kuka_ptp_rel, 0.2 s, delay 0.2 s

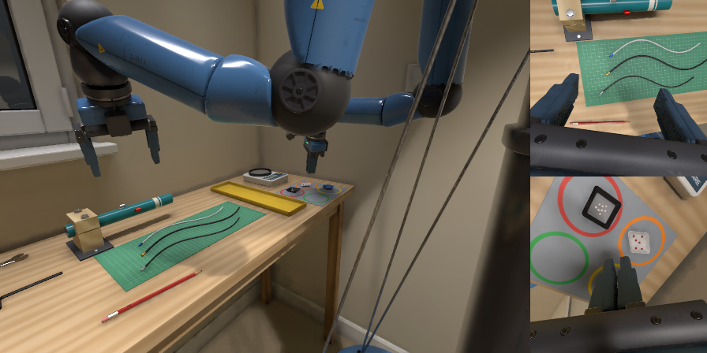R joints 7 -10 101 -8 -79 127, 418 -288 86, 21 -17 -96, 70 -66 27, 7. L joints 22 4 110 17 -99 148, 495 311 223, 33 -17 -93, -28 -96 8, 94. Torso joints 830. Base. Camera -13 498 320, 61 -74 -28, -77 -63 -3

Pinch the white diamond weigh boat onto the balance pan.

R: PTP_REL {A1 0.18, A2 0.17, A3 -0.56, A4 0.03, A5 0.42, A6 -0.12}
R: GRIP(8.7)
